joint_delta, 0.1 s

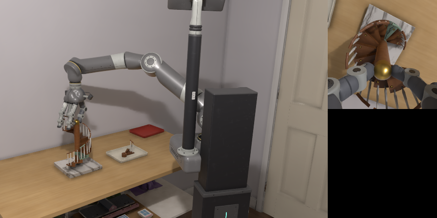R joints -43 52 33 55 -54 95 -97, 437 600 272, 0 0 -100, -74 67 0, 23, tips 0 -24 175, 30 95 176, 0 22 177, -30 95 176. Torso joints 792. Base. Camera -1366 643 873, 92 -26 -29, -26 -96 4

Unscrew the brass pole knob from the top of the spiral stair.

R508508525495474510259485t500522491i500500500m500465484r500500500 B500500500
